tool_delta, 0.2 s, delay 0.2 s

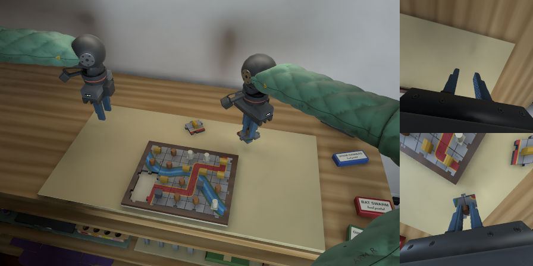R 156 644 662, 1 100 0, -56 0 83, 16. L -285 638 734, 0 100 0, 20 0 98, 34. Camera 733, 1 70 71, 100 -2 0

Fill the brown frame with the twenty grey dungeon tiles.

R609520500500501408484 L500500500
